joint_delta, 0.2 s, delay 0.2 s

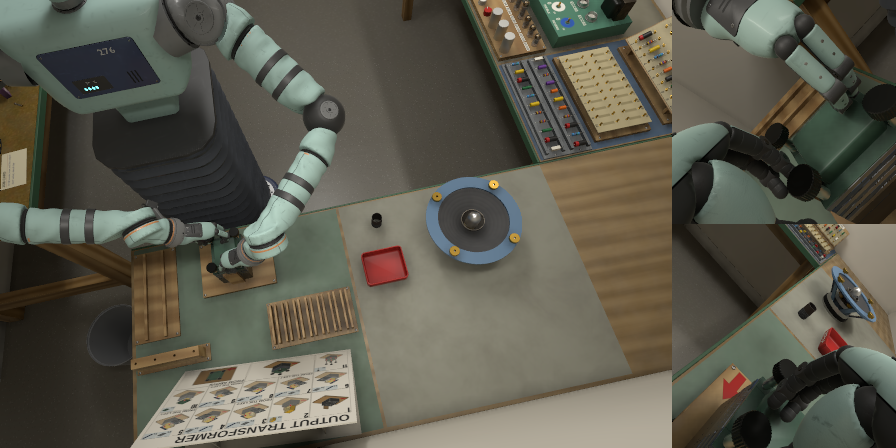R joints 81 22 -98 91 93 -31 2, 363 100 138, 0 0 -100, -1 100 0, 31, tips 11 17 105, 20 60 106, 5 60 105. L joints 44 49 -51 89 116 -73 -38, 445 162 139, -1 -1 -100, 0 100 -1, 29, tips 13 -20 104, 20 -65 106, 5 -59 105. Torso joints 383. Base. Camera 780 392 1097, -38 1 -93, 20 98 -7

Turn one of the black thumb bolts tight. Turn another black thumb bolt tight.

R507527477588360512651496t503505499i500500500m500500500 L475525492588454531552497t500501500i499509499m500500501 B500500500
